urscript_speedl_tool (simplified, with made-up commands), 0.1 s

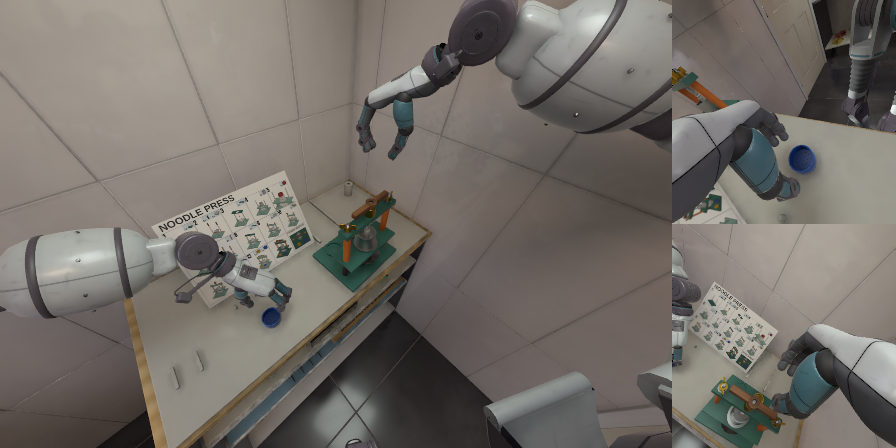R 105 252 495, -2 100 0, -76 -2 65, 42, tips 21 27 153, 34 89 155, 9 90 155. L -206 631 293, -1 100 -1, -100 -1 -1, 70, tips 21 -13 153, 34 -103 154, 9 -103 154. Base. Head -15 46. Camera 1539, 0 72 70, 100 0 0

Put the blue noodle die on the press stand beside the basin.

right: speedl(in_tool([0.000, 0.000, 0.000, 0.00, 0.00, 0.00]), a=5)
right: rq_move(164)
right: set_thumb([0.000, 0.000, 0.000])
right: set_index([0.000, 0.000, 0.000])
right: set_middle([0.000, 0.000, 0.000])
left: speedl(in_tool([0.036, -0.028, 0.072, 0.00, 0.00, 0.00]), a=5)
left: rq_move(104)
left: set_thumb([0.000, 0.000, 0.000])
left: set_index([0.000, 0.000, 0.000])
left: set_middle([0.000, 0.000, 0.000])
set_base([0.000, 0.000, 0.00])
set_head([0.00, 0.00])
